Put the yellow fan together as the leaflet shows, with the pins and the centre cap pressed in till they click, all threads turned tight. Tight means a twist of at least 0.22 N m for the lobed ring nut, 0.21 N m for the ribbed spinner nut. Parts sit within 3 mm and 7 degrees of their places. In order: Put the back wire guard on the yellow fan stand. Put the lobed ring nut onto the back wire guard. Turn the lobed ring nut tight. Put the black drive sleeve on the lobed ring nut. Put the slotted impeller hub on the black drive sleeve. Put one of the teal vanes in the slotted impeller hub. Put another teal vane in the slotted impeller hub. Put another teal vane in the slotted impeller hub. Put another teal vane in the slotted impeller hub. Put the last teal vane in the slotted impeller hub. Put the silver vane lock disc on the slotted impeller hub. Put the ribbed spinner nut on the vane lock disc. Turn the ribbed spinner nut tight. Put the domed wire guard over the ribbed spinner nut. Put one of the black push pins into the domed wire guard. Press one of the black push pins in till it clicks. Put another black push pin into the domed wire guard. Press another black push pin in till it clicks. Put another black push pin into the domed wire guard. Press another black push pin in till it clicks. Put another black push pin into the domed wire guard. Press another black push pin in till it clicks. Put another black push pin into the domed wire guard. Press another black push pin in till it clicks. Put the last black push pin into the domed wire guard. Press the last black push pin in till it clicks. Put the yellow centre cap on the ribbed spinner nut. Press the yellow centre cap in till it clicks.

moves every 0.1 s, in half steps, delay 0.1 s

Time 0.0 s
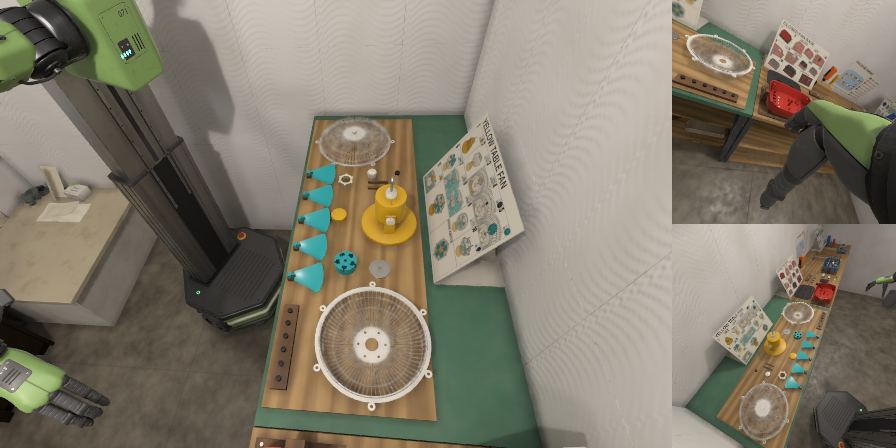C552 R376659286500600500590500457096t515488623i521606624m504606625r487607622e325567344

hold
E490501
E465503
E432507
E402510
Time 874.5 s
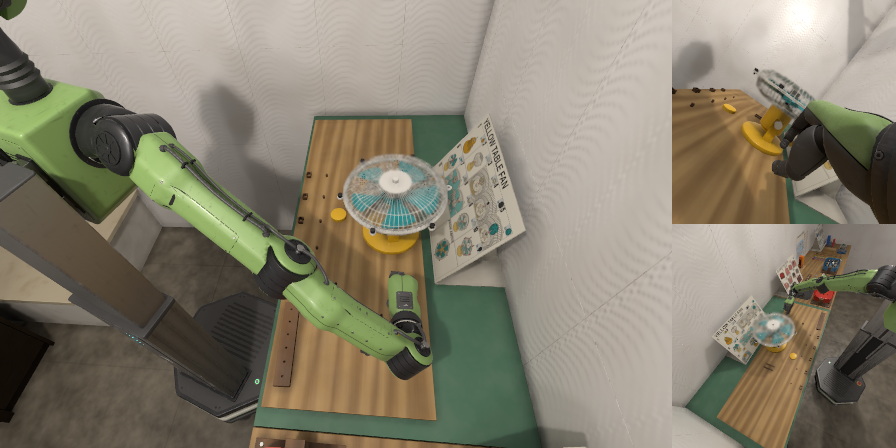C552 R526694351507584554504445584012t515528624i516565626m506544574r490541566e470633331

R575448521486498469500
R572444524486496469500
R571440526484496469500
R571438526484496469500
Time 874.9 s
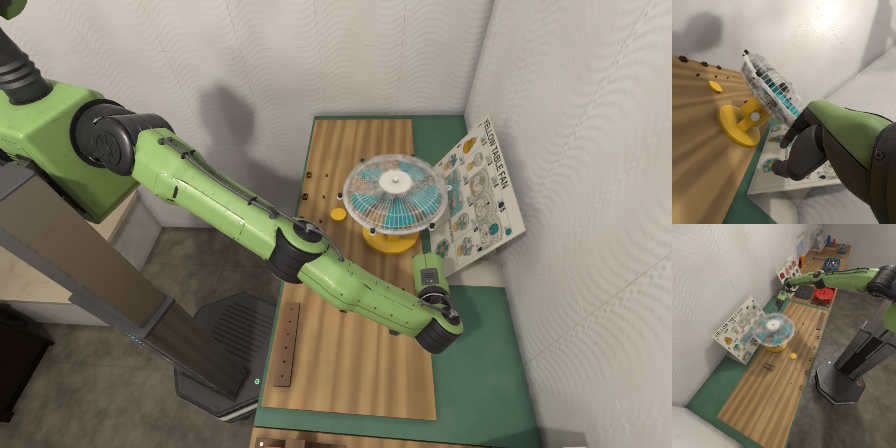C552 R543683355525585546490455589012t515528624i516565626m506544574r490541566e476624334

R569438527486498469500
R565434528486498469500
R562432531487496471500
R555436529487496472500
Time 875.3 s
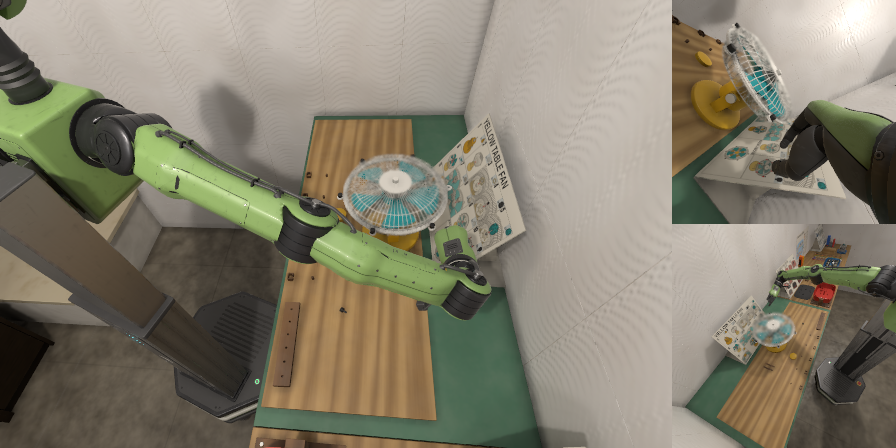C552 R557671360540583539480467592012t515528624i516565626m506544574r490541566e481614337

R548442527491496476500
R536452521492498480500
R523468514494498487500
R512484507498500492500
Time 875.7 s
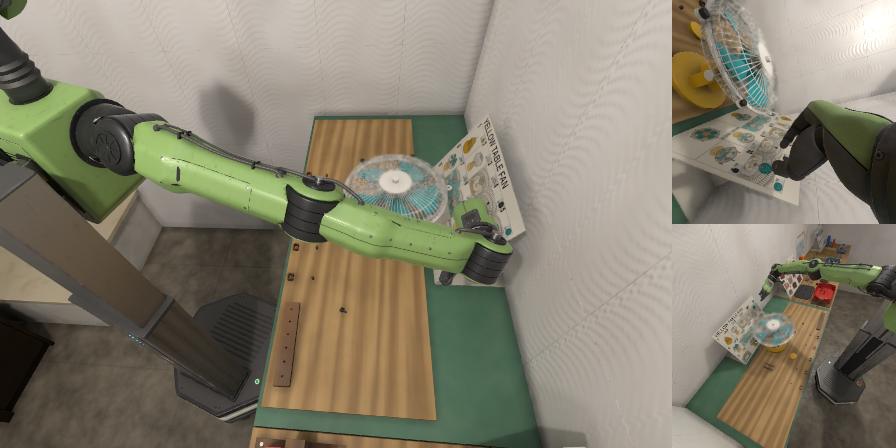C552 R569657366556576533472480594012t515528624i516565626m506544574r490541566e484606341

hold
hold
R498500501
B500500501
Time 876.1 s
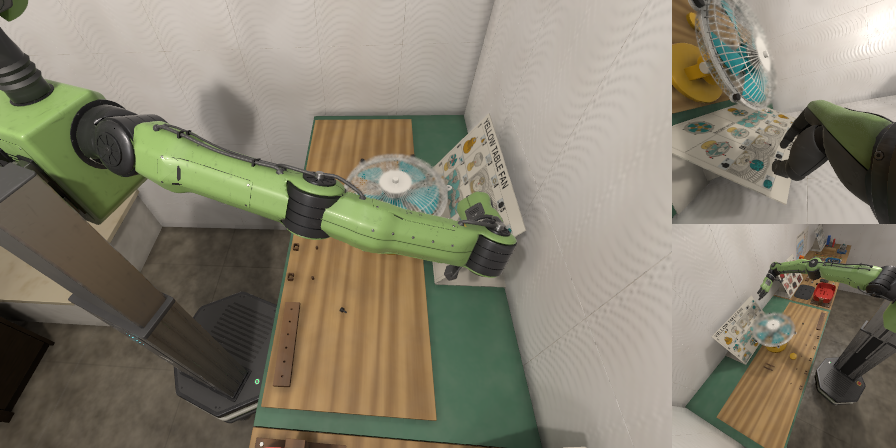C552 R571655367558575532471482594012t515528624i516565626m506544574r490541566e485606342

B500500509
B500500525
R499500504 B500500543
R498500509 B500500557
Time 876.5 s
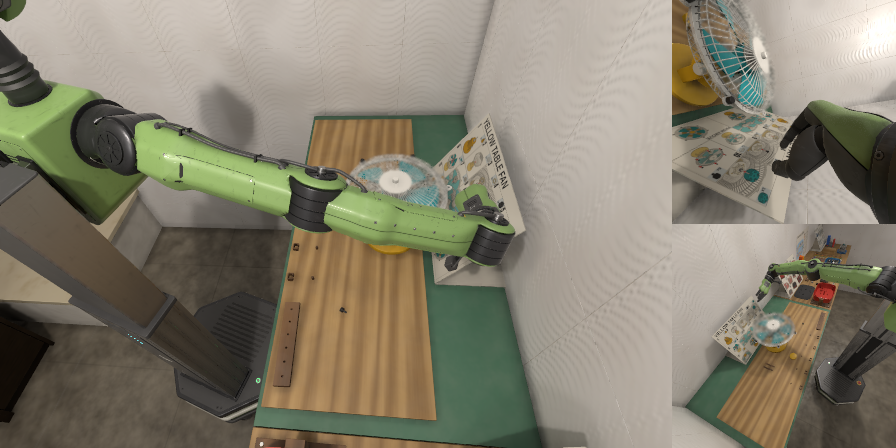C552 R571655373557575534468482593012t515528624i516565626m506544574r490541566e486606345

R498498509 B500500564
B500500567
R498500500 B500500565
R500500500500498500500 B500500557
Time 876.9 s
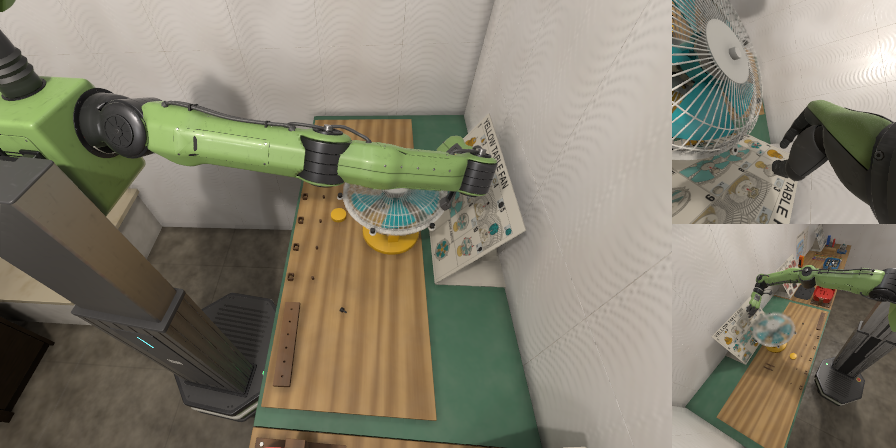C552 R567655413550575544452482586012t515528624i516565626m506544574r490541566e489604368

R500500498 B500500545
R500498496500500500500 B500500528
R500496496 B501500511
R500498492 B506500501
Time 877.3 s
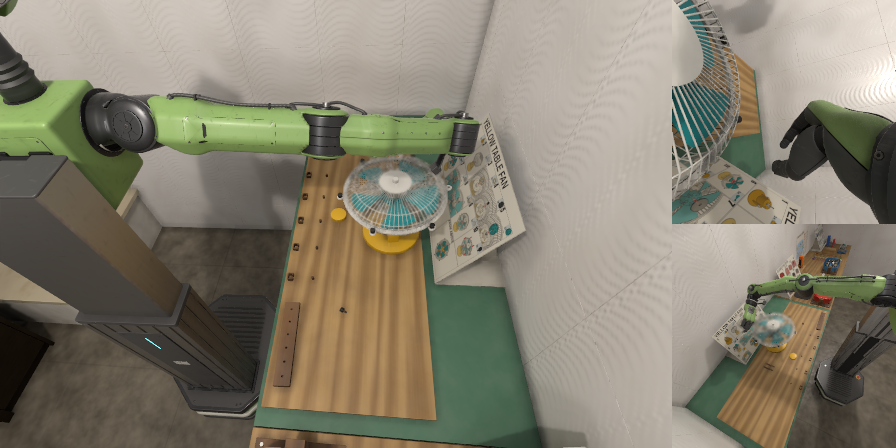C552 R560655442543575550440483578012t515528624i516565626m506544574r490541566e488606386

R500500494 B515500498
B525500499
B534500500
B543500500
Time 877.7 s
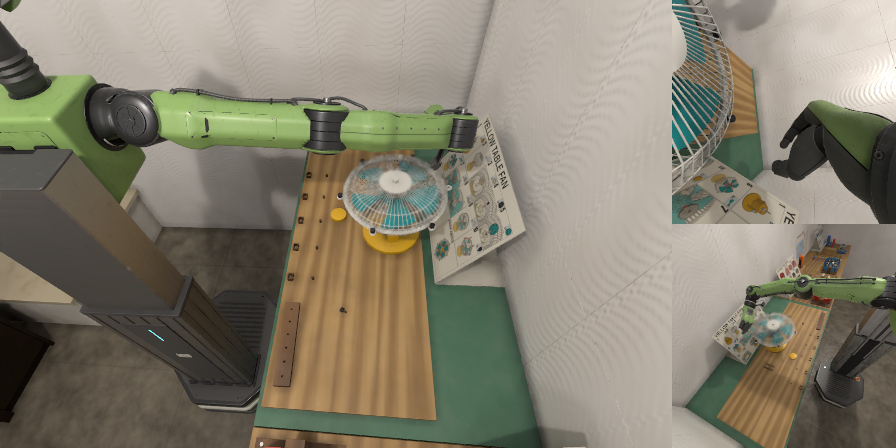C552 R561655447543574551440482578012t515528624i516565626m506544574r490541566e488606392

B551500500
B558500500
B563500500
B566500500
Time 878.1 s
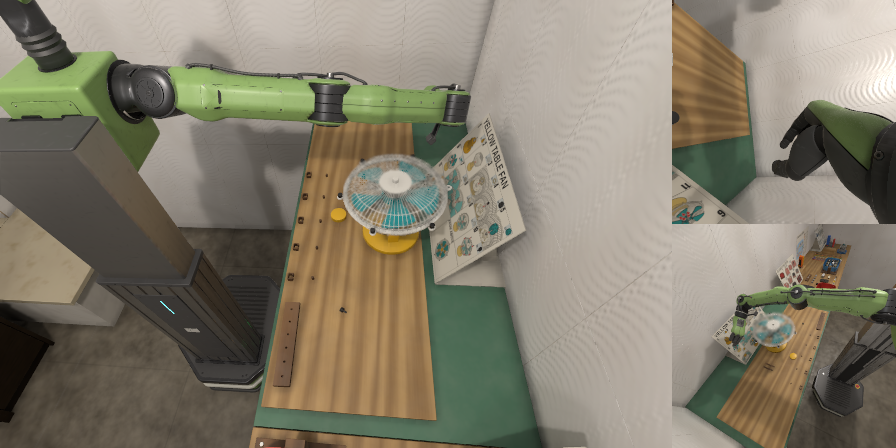C552 R561655467543575551440482578012t515528624i516565626m506544574r490541566e490606413

B569500500
B570500500
B570500500
B567500500
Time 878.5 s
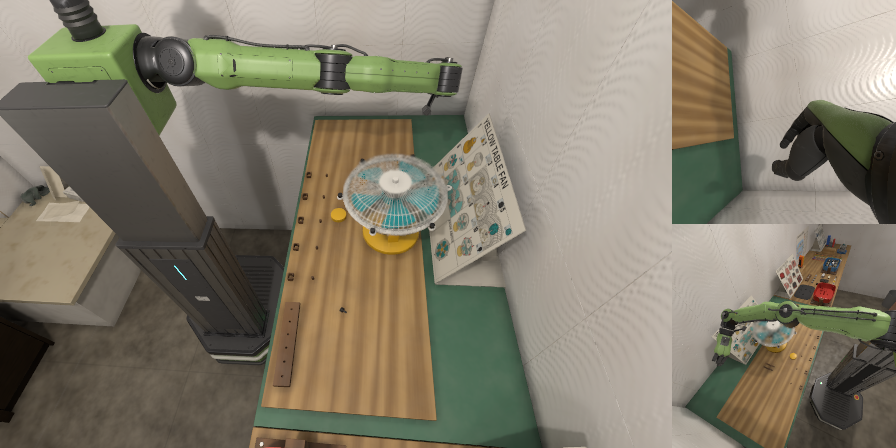C552 R563655496543575550440482578012t515528624i516565626m506544574r490541566e491606442

B564500500
B559500500
B553500500
B545500500
